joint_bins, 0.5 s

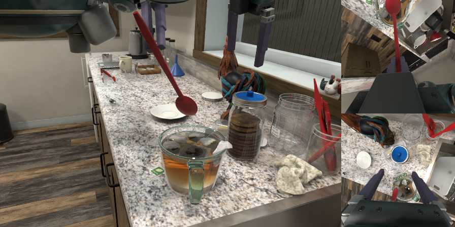R joints 77 41 -57 79 -99 94 24, 447 -193 299, 19 26 -95, 17 -96 -23, 80. L joints 75 -15 -66 84 -103 79 -39, 228 -227 330, -13 -60 -79, 77 -57 30, 12. Torso joints 766. Camera 96 -673 390, 32 86 -39, 94 -34 1

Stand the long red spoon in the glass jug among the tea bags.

127 128 128 128 128 127 128 255 134 114 117 106 135 104 127 0 129
